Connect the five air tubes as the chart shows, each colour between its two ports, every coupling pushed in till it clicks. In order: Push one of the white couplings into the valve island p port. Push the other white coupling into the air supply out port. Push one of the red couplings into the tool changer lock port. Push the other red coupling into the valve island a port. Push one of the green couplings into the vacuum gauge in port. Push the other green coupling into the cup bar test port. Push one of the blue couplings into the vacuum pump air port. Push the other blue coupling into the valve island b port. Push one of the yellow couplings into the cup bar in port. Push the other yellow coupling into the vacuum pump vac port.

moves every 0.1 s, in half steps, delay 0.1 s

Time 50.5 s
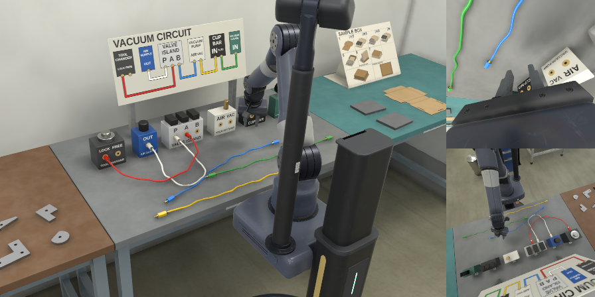C531 R540729677503593537401499510034e554614597

R629502525502542498500
R627502525502542498500
R629502527502542498500
R627502527502542498500
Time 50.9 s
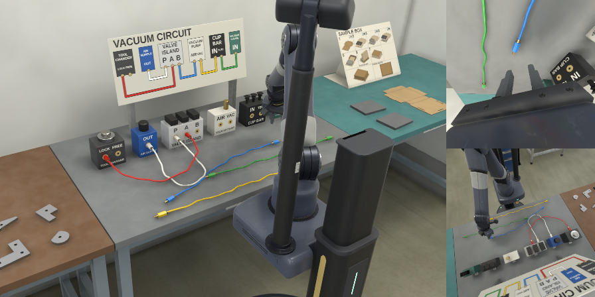C531 R568730682515592535409499541034e562615600

R627502525502540498500
R627504525502540498500
R623506523500540498500
R617514521500538496500
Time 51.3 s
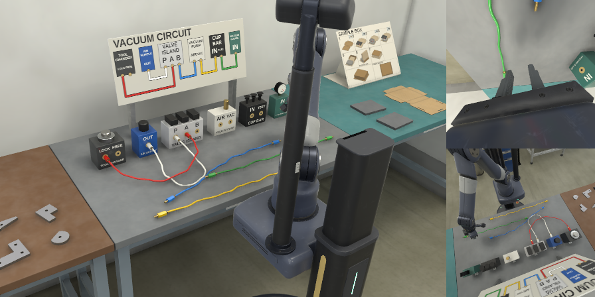C531 R596731688526592529426499567034e571618606

R603524518502532496500
R585530513502526498500
R568530509502522498500
R542522506500514498500
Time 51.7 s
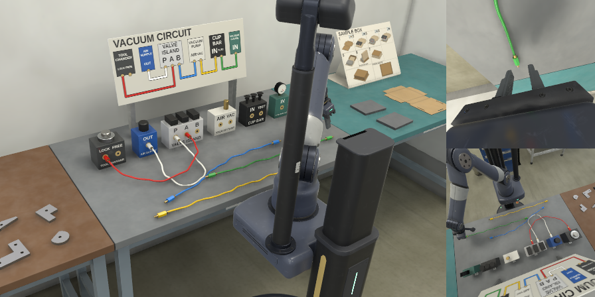C531 R618736691533592523443500582034e581626614

R522514503500506500500
R510506500
R506502500
R502498500500502498500
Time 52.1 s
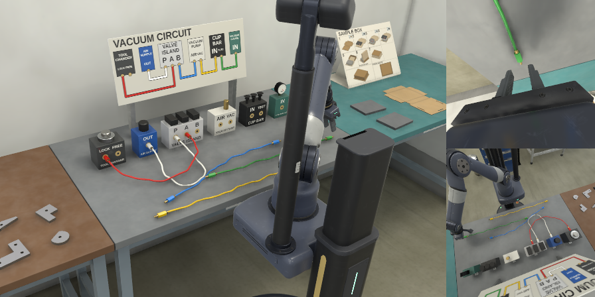C531 R623739692534592521447500585034e584629617

hold
hold
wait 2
R498500498
hold
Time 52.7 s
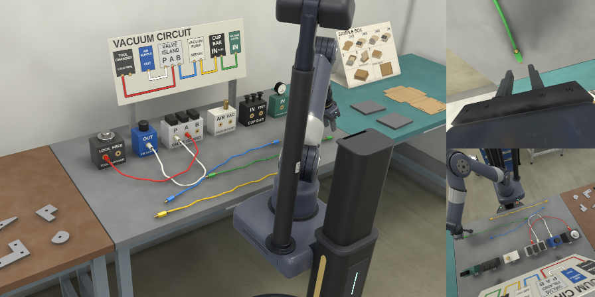C531 R623739692535591521448500585034e584629618

R498500498
R498498498
hold
hold
R500506498
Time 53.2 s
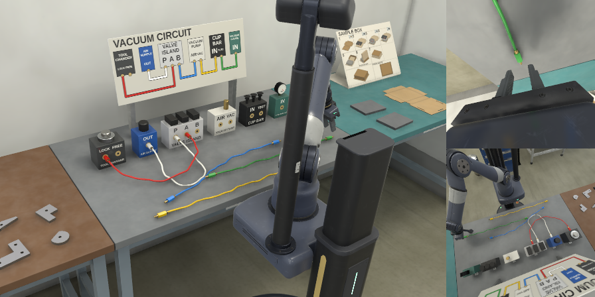C531 R622739692535591521448501585034e584629618

R500514498
R500524498500498500500
R500534500
R500542498
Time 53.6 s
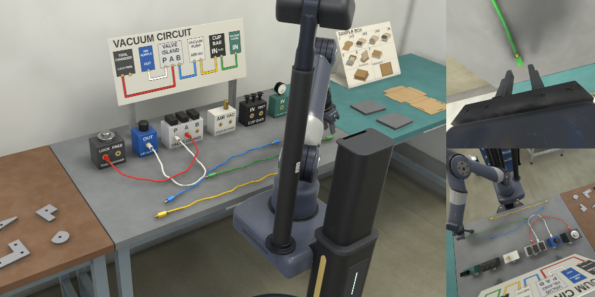C531 R622743692535591521447501585034e584631619

R500540498
R500528498
R498518500
hold
